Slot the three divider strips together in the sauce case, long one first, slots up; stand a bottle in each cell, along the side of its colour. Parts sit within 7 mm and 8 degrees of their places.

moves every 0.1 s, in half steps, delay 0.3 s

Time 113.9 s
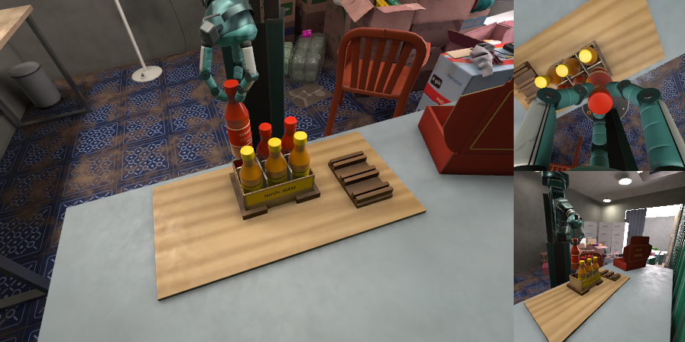C548 R482567371494597478424510564019t500483652i516509651m484509652e479561440

R500520500
R500522500
R502526501
R502530501
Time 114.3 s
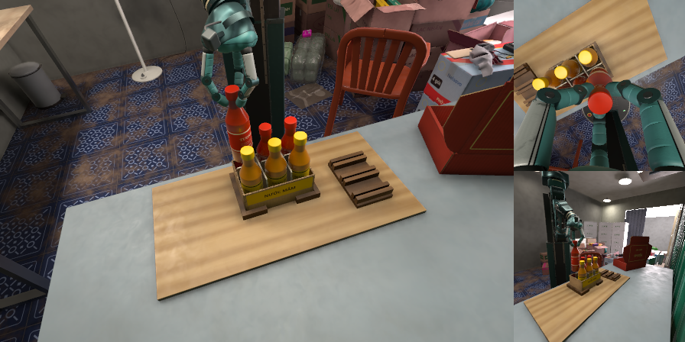C548 R482571370494597476424511564019t500483652i516509651m484509652e479562444

R502536501
R501546503
R501550503
R499552502
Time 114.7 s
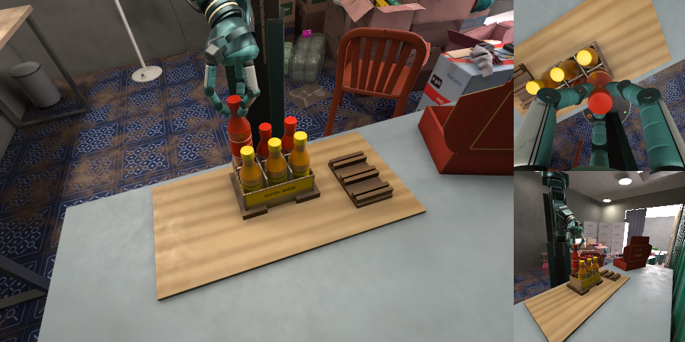C548 R482576370494597476424511564019t500483652i516509651m484509652e480563447

R499552502
R499548502
R501544503t500517491i478488486m523486486
R500532500t500506497i492496496m508495496
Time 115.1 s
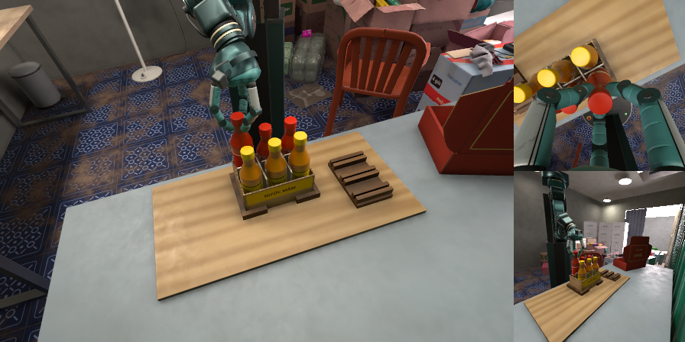C548 R482589370494597476424511564019t500483652i516509651m484509652e481564455

R500520500t500499500i501500500m499500500
R500508500t500499500
R501502503t500499500i501501500m499501500
Rt500498500i501501500m498501500
